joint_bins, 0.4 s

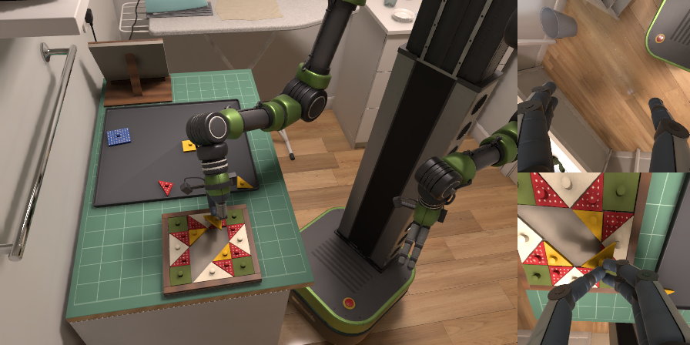R joints -3 12 97 36 -91 120, 558 -135 72, 0 -1 -100, -35 -94 1, 0, tips 0 -6 145, 12 7 146, -12 4 146. L joints -11 -43 135 0 -109 28, 213 240 21, 36 24 -90, -89 -20 -41, 126, tips 0 75 145, 12 -74 147, -12 -74 147. Torso joints 658. Base. Camera 895 369 870, -47 -50 -73, -76 64 5

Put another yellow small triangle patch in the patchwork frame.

124 130 123 129 128 122 0 128 128 128 128 128 128 128 128 128 128 128 128 128 128 128 255 128 128 128 128 128 128 128 128 128 128 128 128 128
